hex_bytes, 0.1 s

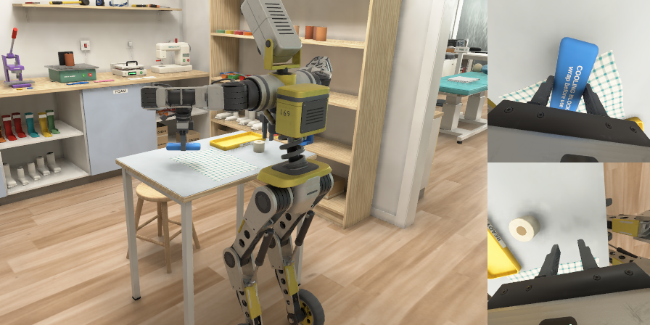R 127 545 1843, 0 100 0, 65 0 -76, 35. L -252 562 1726, 0 100 0, -8 0 100, 54. Base. Camera 651, 1 34 94, 100 -3 0

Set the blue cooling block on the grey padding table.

800800800800800800AE87547E880D8027FD70F988800800800
